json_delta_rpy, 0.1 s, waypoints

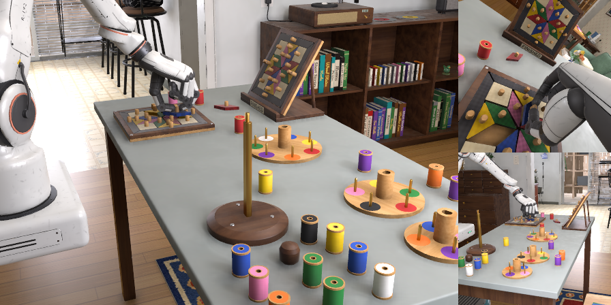R 530 376 794, 6 -1 -100, 96 -26 6, 0, tips 24 51 154, 26 79 157, 9 64 89, -14 60 80, -31 59 73. Base. Camera 75 -1003 1246, 38 85 -37, 91 -41 -1

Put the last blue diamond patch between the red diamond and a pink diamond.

{"arm": {"position": {"x": 0.3, "y": -0.1, "z": -4.9}, "rotation": {"roll": -0.1, "pitch": -0.1, "yaw": -0.3}, "thumb": {"thumb_x": 0.9, "thumb_y": 5.1, "thumb_z": -2.1}, "index": {"index_x": 1.0, "index_y": -5.7, "index_z": -2.6}, "middle": {"middle_x": 0.0, "middle_y": -0.4, "middle_z": 0.2}, "ring": {"ring_x": -0.2, "ring_y": 0.3, "ring_z": -0.4}, "little": {"little_x": 0.9, "little_y": -0.7, "little_z": 0.3}}, "base": {"forward": -0.1, "left": 0.6, "turn_left": 0.0}}
